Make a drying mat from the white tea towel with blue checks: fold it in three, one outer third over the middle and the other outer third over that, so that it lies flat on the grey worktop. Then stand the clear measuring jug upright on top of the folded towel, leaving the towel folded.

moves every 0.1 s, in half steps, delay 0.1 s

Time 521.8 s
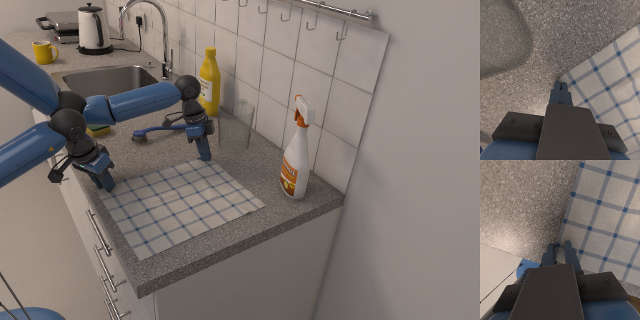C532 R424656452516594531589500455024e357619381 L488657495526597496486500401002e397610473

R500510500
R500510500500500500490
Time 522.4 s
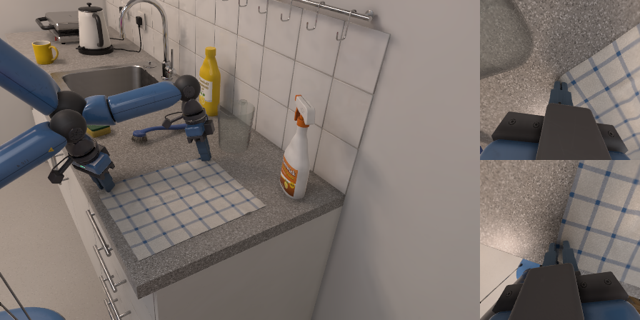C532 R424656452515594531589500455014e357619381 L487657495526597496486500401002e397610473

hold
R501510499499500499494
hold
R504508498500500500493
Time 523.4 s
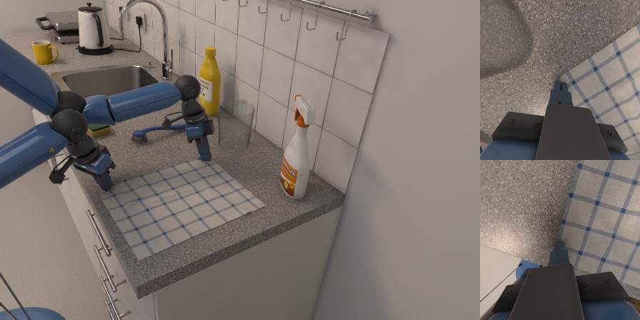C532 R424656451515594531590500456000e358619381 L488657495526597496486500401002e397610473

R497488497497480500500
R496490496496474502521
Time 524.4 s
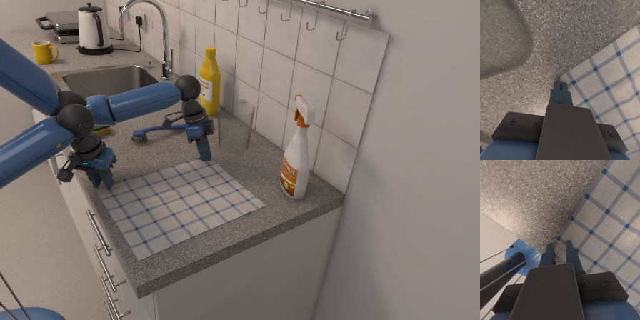C532 R423653450505595529599500484024e361616382 L488657495526597496486500401002e397610473

R500510503
R500518503
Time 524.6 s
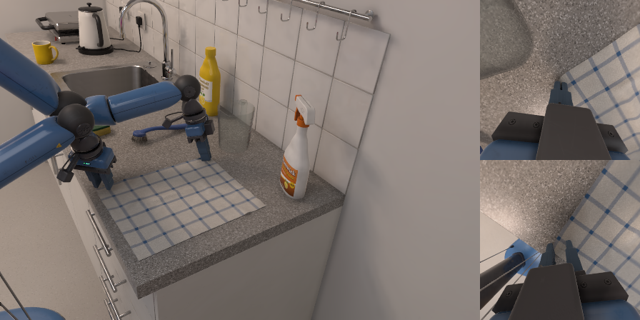C532 R423654450505595529599500484024e361617382 L488657495526597496486500401002e397610473

R499522501
R500518500500500500492
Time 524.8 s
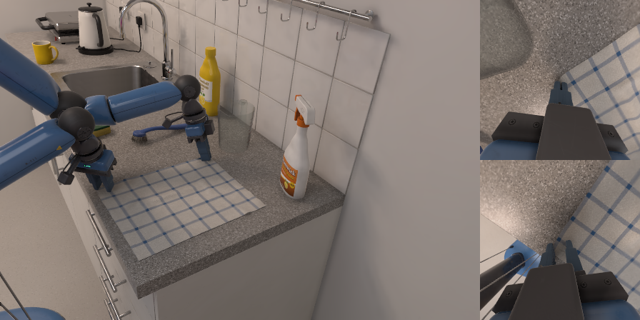C532 R422656450505595529599500484024e360617382 L488657495526597496486500401002e397610473

R501510501
R503510500499500501490
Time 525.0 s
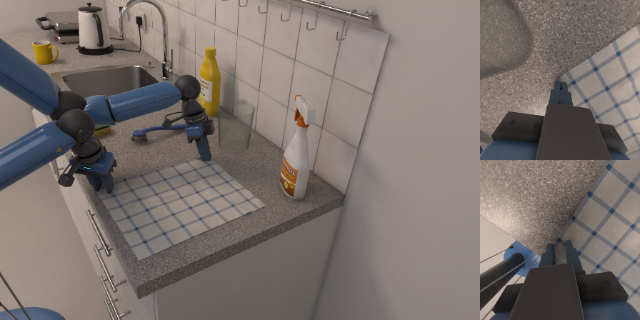C532 R423657450505595530599500484019e360617382 L487657495526597496486500401002e397610473

R503508500499500501491
R504508498500500500493
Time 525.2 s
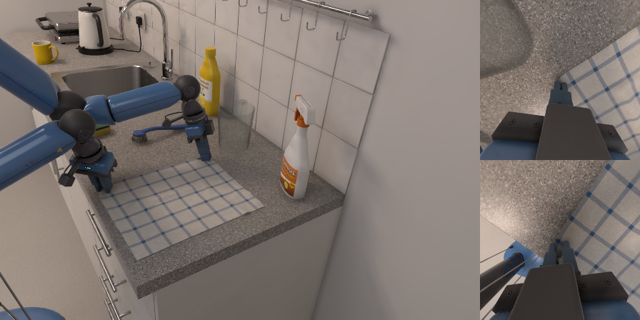C532 R423657450504596529599500484010e361616382 L488657495526597496486500401002e397610473

R504506498500500500495
hold
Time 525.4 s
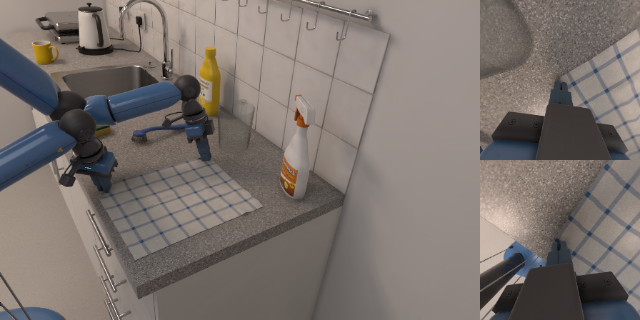C532 R423657450505595530599500484002e361617382 L488657495526597496486500401002e397610473

hold
R504482490 L510480493
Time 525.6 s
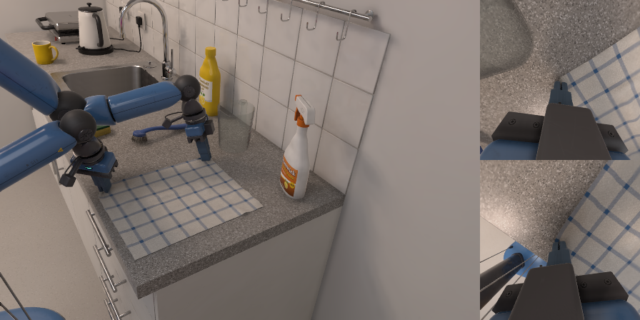C532 R423657450505595530599500484002e361617382 L488657495526597496486500401002e397610473

R511458477 L521456484501500499500
R522448463 L532446467501500496500
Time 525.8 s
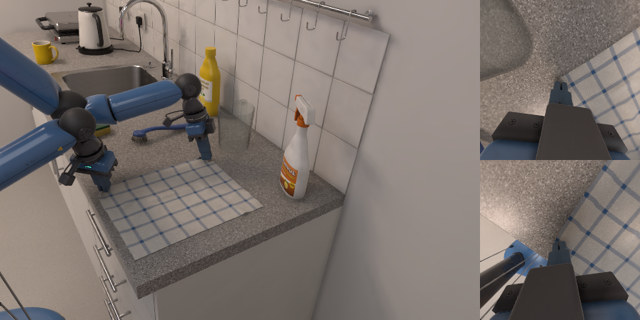C532 R424652448505596529599500484002e362616382 L490652494526596496486500401002e399609472

R533456448497500500500 L538452445500500494500
R539474438 L543468434500500494500
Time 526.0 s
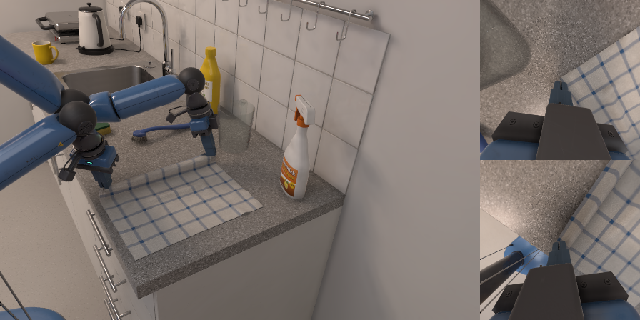C532 R428647442505596529599500484002e364616380 L494647488528596496486500401002e402607470

R542492435 L548488432500500494500
R542512441499500501500 L546512436500500494500
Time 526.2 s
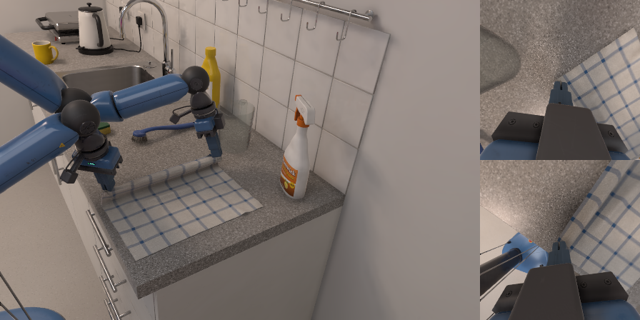C532 R431646437505596528599500484002e365615379 L498645482529596496486500401002e403606469

R538528448 L541530442500500494500
R526536464497500500500 L526538461
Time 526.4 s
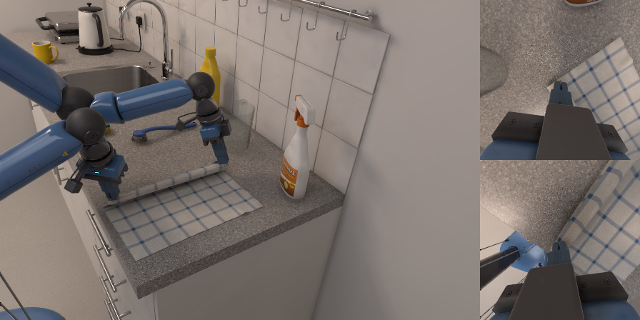C532 R437649429504596528599501485002e368615375 L504649474531595496486501401002e407603464

R514532483 L511534480500500497500
R504518496 L503518491
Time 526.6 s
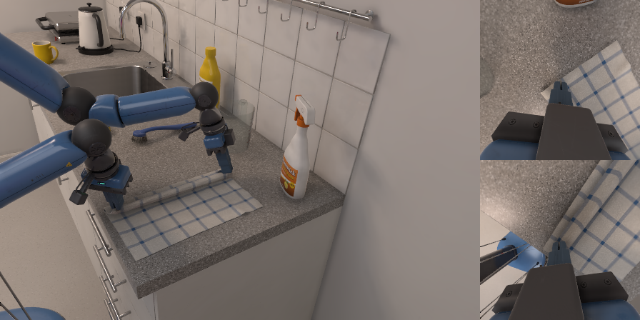C532 R439652427504596527599500485002e368615374 L505652472532595496486501401002e407603463

R500506500 L499506499
hold
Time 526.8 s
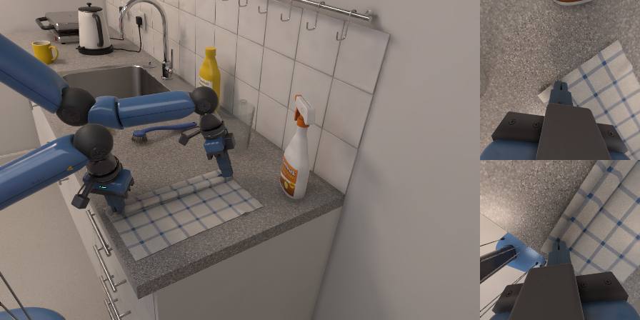C532 R439654427504596527599500485002e368615374 L505654471532595496486501401002e407603463

R499500499
R499500499500502500507 L500500500500500500510
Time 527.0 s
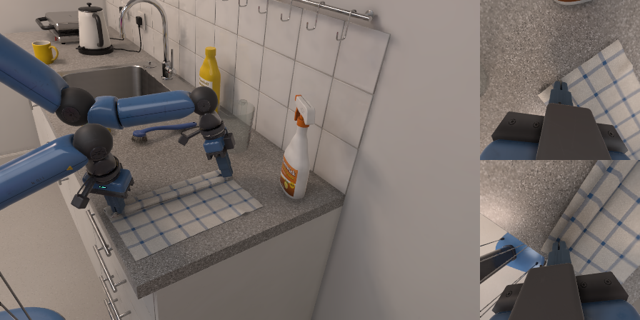C532 R439654427504596527599500485002e368616374 L505654471532595496486501401002e407603463

R501500499 L501500499500500500507
R503498497500500500500 L503498497
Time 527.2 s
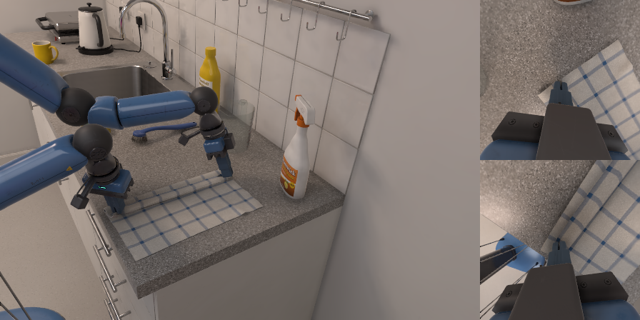C532 R439654427504596527599500484003e368616374 L505654471532595496486501401002e407603463

R503498494 L504498496
R505500491500500500504 L505500491500500500506
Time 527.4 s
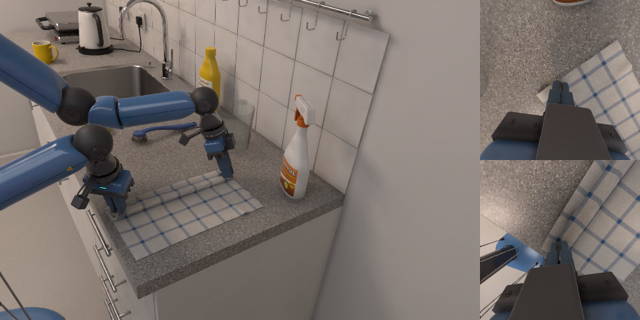C532 R439654426504596527599500484008e368616374 L506654470532595496486501401007e408603463

R509502484 L509500484500500497500
R516502477500500500505 L515502476500500497510
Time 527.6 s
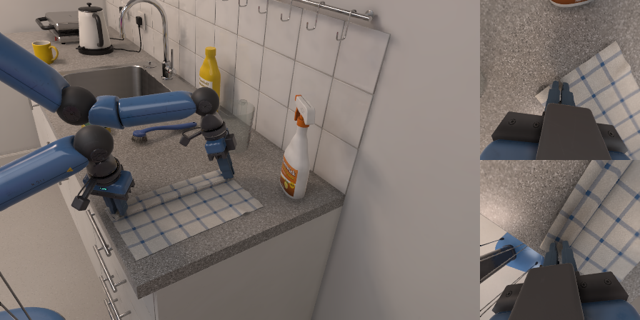C532 R440654425504596527599500484012e369615373 L507654469533594496486501401007e408602462

R519502468 L520502470500500497500
R520500461497500500504 L527500468500500497503
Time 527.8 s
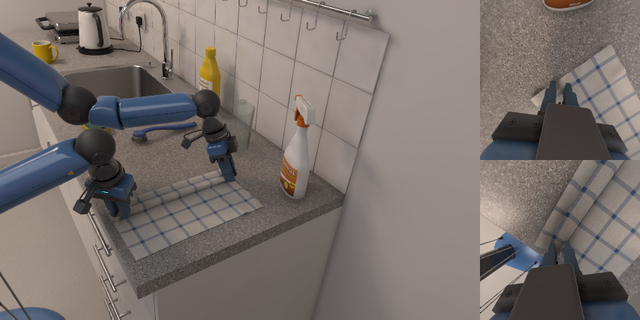C532 R443654421504596527599500484017e370615372 L509654466534594496486501401017e409601461

R514498453 L537498472501500496500
R507494452 L542494476500500494500
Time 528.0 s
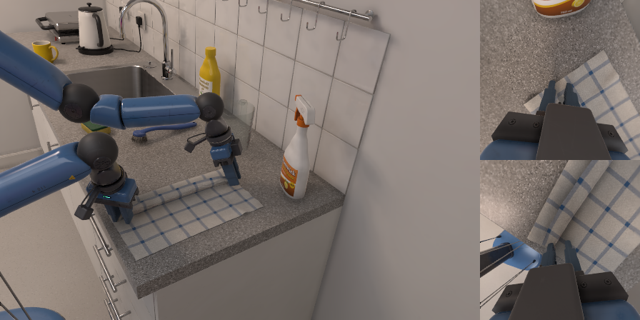C532 R444654416504597526599500484021e370615370 L513654463535594496486502401020e413597459

R502484469500510500500 L527480487
R501472490500520500500 L510468495498500496500
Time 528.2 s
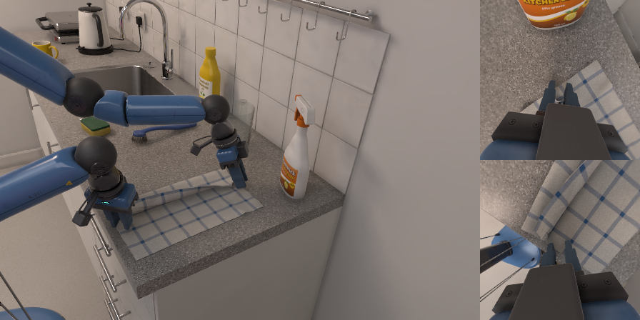C532 R445653412505596526598500481021e370616368 L516652461536593496486501401020e415593458

R504468496500528500500 L504466496498500493500
R507470493500532500500 L503472491498498493500
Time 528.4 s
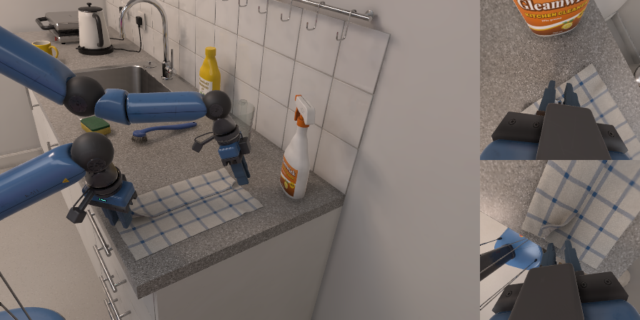C532 R445650412507596526597500474021e370616368 L517650460538592496486501401020e415594458

R510482490500534500500 L504480487498498493500
R512492487500536500500 L507492484498500493500
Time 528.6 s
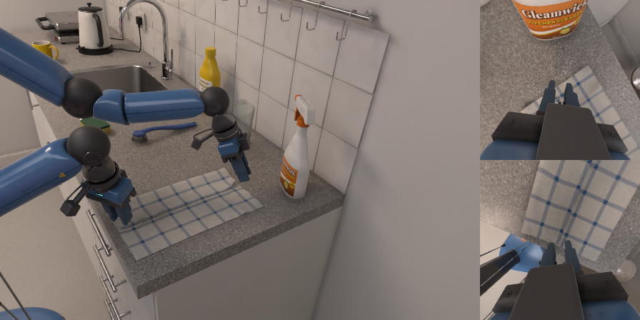C532 R446647411510596524592500462021e370616368 L517646460541591495487501401020e414595458

R514498485500534500500 L508498483500500494500
R515498484500534500500 L509498481498498493500
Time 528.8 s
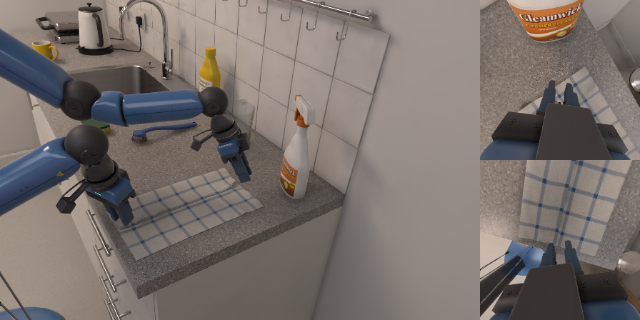C532 R447646410513596523586500450021e370616368 L518646458543590495487501401020e413596457

R515500484500534500500 L508498480498498493500
R515500484500534500500 L507498481498498493500
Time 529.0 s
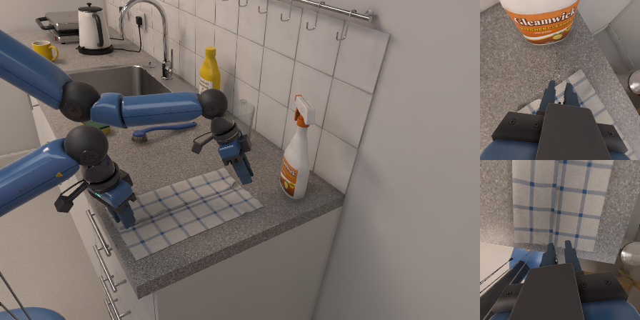C532 R450647407517596521577500436021e370616368 L519646455546589495488501401020e413597456

R515500484500534500500 L509498481500498492500
R515498484500536500500 L508500480500500492500
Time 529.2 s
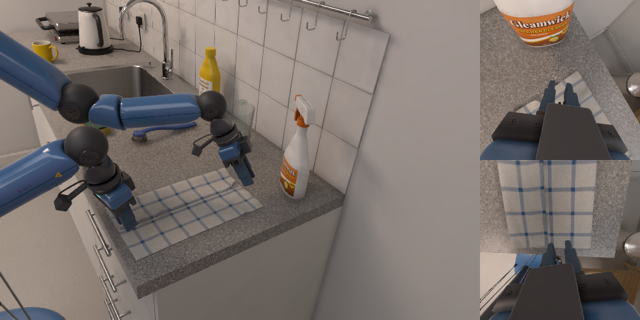C532 R451647406519596518568500427021e370616367 L520646453548587495488501401020e412598455

R515498484500536500500 L508500480498500493500
R515500484500534500500 L508500483500498494500
